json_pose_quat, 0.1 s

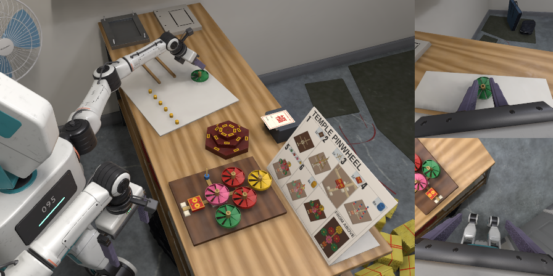R 372 32 236, 0 0 -100, 0 -100 0, 128. L 94 971 89, 20 61 -77, 95 -30 1, 33. Base. Camera 782 -337 1160, -31 62 -73, 90 44 0
{"right": {"position": [0.372, 0.032, 0.236], "rotation": [0.001, -1.000, 0.000, 0.000], "gripper": 0.128}, "left": {"position": [0.094, 0.971, 0.089], "rotation": [0.198, -0.759, -0.556, -0.276], "gripper": 0.033}, "base": [0.000, 0.000, 0.000]}

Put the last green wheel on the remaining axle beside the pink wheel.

{"right": {"rotation": [0.000, -1.000, 0.000, 0.000]}, "left": {"position": [0.090, 0.980, 0.066], "rotation": [0.200, -0.758, -0.556, -0.277]}}
